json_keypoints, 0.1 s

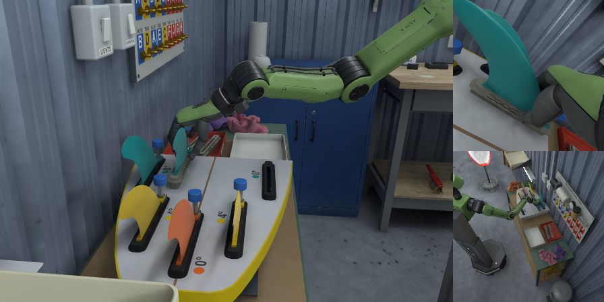R 599 -555 143, 11 -18 -98, 64 -74 20, 13, tips 15 32 124, 24 61 125, 6 60 125, -10 40 66. Base. Camera 1127 137 485, -64 -67 -36, -73 69 1
{"arm": {"points": [586.2, -533.4, 260.1, 588.5, -542.4, 139.4, 609.6, -566.7, 146.1], "thumb": [15.2, 32.3, 124.4], "index": [23.7, 60.6, 125.4], "middle": [6.2, 59.5, 125.5], "ring": [-10.0, 40.0, 66.5]}, "base": [0.0, 0.0, 0.000]}

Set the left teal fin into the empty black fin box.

{"arm": {"points": [586.4, -532.9, 260.0, 591.3, -545.4, 140.2, 607.1, -563.6, 145.2], "thumb": [15.2, 36.3, 124.4], "index": [23.7, 55.6, 125.4], "middle": [6.2, 54.1, 125.5], "ring": [-10.0, 40.0, 66.6]}}
